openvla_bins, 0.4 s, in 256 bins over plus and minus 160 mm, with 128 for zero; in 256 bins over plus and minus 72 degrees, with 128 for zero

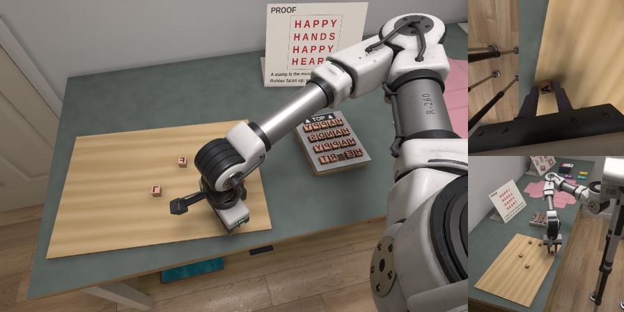R -20 141 600, 0 57 82, -55 -68 48, 31. Base. Camera 612, 0 -56 -83

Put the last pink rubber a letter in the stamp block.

128 129 129 128 128 128 0 128 128 128
